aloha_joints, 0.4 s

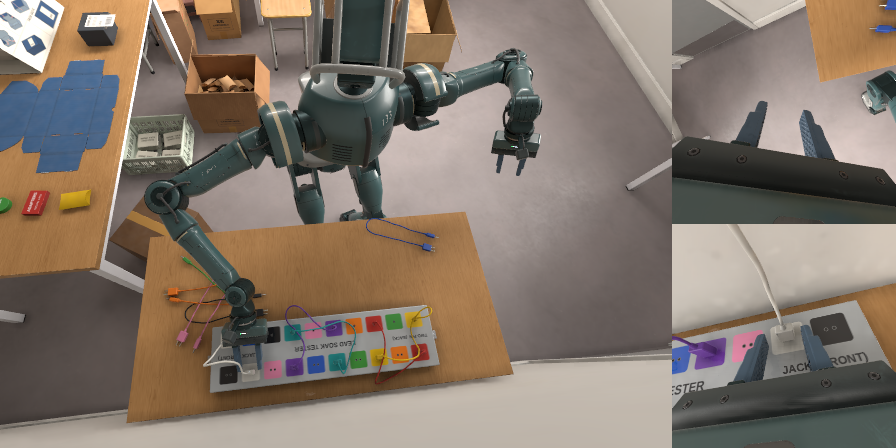R joints 55 81 -77 103 -158 37 76, 539 -487 74, 79 -22 -57, -27 -96 0, 42. L joints 101 97 -74 135 -90 100 -9, 321 397 245, 32 15 -94, -66 -68 -33, 42. Torso joints 307. Base. Camera 621 -312 1045, -36 19 -91, 37 93 4
[1.756, 1.687, -1.288, 2.363, -1.579, 1.752, -0.150, 0.38, 0.956, 1.415, -1.336, 1.795, -2.751, 0.651, 1.321, 0.39, 0.307, 0.000, 0.000, 0.000]

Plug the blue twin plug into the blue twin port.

[1.685, 1.624, -1.325, 2.341, -1.656, 1.754, -0.407, 0.38, 1.014, 1.597, -1.291, 2.039, -2.479, 0.792, 0.988, 0.39, 0.307, 0.000, 0.000, 0.000]
